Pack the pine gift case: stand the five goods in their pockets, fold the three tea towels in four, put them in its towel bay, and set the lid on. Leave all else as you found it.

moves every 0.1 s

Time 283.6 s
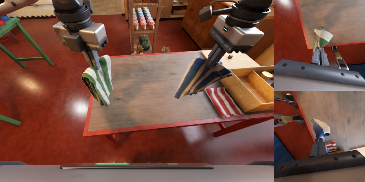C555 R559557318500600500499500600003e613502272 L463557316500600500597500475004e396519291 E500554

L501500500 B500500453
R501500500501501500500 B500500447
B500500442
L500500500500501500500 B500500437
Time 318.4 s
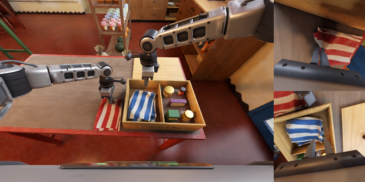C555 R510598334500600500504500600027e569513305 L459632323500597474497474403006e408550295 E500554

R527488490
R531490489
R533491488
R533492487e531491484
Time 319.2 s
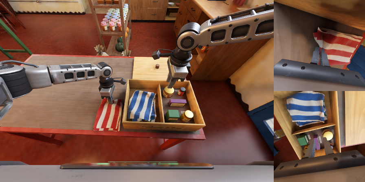C555 R537590324500600500504500600027e595506292 L459632323500597475497475403006e408551295 E500554

R520495492
R514496495
R509498497
hold
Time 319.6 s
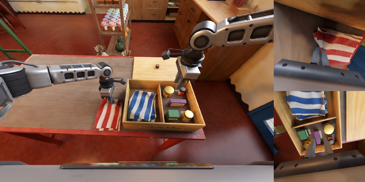C555 R544588322500600500504500600027e601506287 L459632323500597475497475403006e408551295 E500554

hold
R500500500
hold
R499500499
R496501498
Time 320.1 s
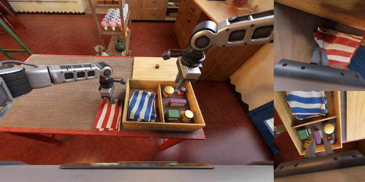C555 R544588321500600500504500600027e602506287 L459632323500597475497475403006e408551295 E500554

R491502496
R484504492
R477505488e485497511
R471507485e480496514
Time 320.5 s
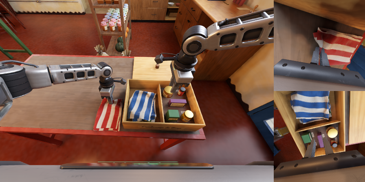C555 R537590318500600500504500600027e597506290 L459632323499597475497475403006e408551295 E500554

R467508483
R465508482
R465508482
R467510483
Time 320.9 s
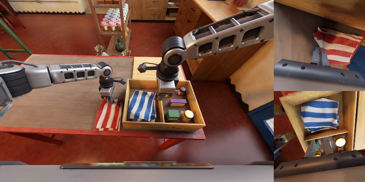C555 R521594309500600500504500600027e586506298 L459632323499597475497475403006e408550295 E500554

R470512485e471504514
R477517488e474507512
R484520491e480510509
R489524494
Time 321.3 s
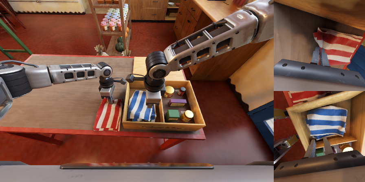C555 R511601304500600500504500600027e574509303 L459632323499597475497475403006e408550295 E500554

R493527496
R495528496
R496527496
R496525497
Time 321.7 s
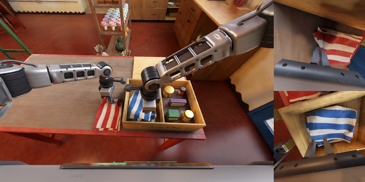C555 R509612303500600500504500600027e569517306 L459632323499597475497475403006e408550295 E500554

R497522498
R498517499
R499514500
R500512499e496507501
